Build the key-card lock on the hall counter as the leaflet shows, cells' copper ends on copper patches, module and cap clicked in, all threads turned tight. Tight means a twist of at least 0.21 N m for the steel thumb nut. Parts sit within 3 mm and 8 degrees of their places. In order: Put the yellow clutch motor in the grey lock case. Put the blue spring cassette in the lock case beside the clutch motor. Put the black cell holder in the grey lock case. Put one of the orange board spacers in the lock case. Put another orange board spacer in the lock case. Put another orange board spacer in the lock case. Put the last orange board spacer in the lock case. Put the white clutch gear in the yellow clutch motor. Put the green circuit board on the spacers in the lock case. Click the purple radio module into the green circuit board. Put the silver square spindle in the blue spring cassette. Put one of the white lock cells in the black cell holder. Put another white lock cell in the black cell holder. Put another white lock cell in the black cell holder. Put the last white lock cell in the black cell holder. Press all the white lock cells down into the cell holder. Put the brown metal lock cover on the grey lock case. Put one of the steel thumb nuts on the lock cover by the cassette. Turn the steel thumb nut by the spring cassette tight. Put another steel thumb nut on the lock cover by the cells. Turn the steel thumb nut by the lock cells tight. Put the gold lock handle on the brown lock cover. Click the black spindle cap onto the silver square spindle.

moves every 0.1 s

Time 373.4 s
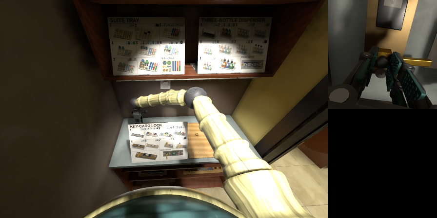C541 R444688423499600501491500400026e541582369

hold
R500500500500500500486
hold
hold
hold
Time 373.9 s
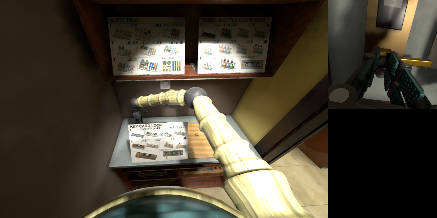C541 R444688423499600501491500400019e541582369

R500500499500502500500
R500500498500504500500
R500500498500504500500
hold
